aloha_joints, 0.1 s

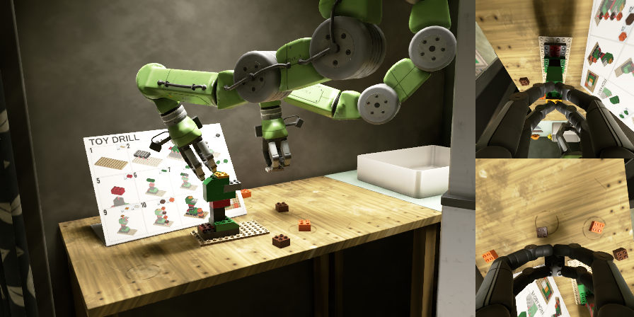R joints -13 -11 42 78 115 148 -8, 442 -131 144, -6 -9 -99, -76 65 -1, 0, tips 18 -9 130, 18 5 130, -18 16 130, -18 -17 130. L joints 2 0 64 31 151 138 -79, 501 114 180, -22 -38 -90, 87 -49 0, 0, tips 18 6 147, 18 -7 148, -18 -5 147, -18 9 147. Torso joints 838. Base. Camera -233 901 427, 61 -77 -20, -79 -62 -4
[0.028, -0.003, 1.118, 0.548, 2.633, 2.411, -1.378, 0.00, 0.018, 0.006, 0.147, 0.018, -0.007, 0.148, -0.018, -0.005, 0.147, -0.018, 0.009, 0.147, -0.231, -0.192, 0.726, 1.358, 2.007, 2.591, -0.141, 0.00, 0.018, -0.009, 0.130, 0.018, 0.005, 0.130, -0.018, 0.016, 0.130, -0.018, -0.017, 0.130, 0.838, 0.000, 0.000, 0.000]

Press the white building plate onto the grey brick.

[0.029, -0.005, 1.120, 0.549, 2.633, 2.411, -1.378, 0.00, 0.018, 0.004, 0.146, 0.018, -0.003, 0.146, -0.018, -0.004, 0.147, -0.018, 0.008, 0.146, -0.358, -0.135, 0.745, 1.300, 1.976, 2.646, -0.117, 0.00, 0.019, -0.007, 0.129, 0.018, 0.002, 0.128, -0.018, 0.013, 0.129, -0.018, -0.014, 0.129, 0.838, 0.000, 0.000, 0.000]
